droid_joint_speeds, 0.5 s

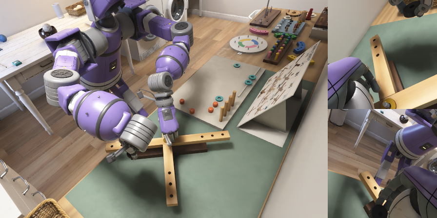R joints 133 40 -116 51 127 -116 -149, 511 -340 173, 0 0 -100, -94 34 0, 26, tips 15 27 124, 24 68 125, 7 68 125, -10 43 56. L joints 119 -1 -97 76 67 -58 46, 535 -186 100, -5 4 -100, -76 64 7, 23, tips 16 -21 107, 16 -75 107, 6 -44 74, -10 -40 65. Torso joints 386. Base. Camera 876 -542 736, -49 52 -70, 79 61 -10

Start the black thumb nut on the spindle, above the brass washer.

[0.00, 0.00, 0.00, -0.01, 0.00, 0.00, -0.01, 0.88, 0.000, 0.000, 0.000, 0.000, 0.000, 0.000, 0.000, 0.000, 0.000, 0.000, 0.000, 0.000, 0.08, 0.43, 0.09, 0.51, 0.12, 0.03, -0.04, 0.77, 0.000, 0.000, 0.000, 0.000, 0.000, 0.000, 0.000, 0.000, 0.000, 0.000, 0.000, 0.000, 0.000, 0.000, 0.000, 0.000]
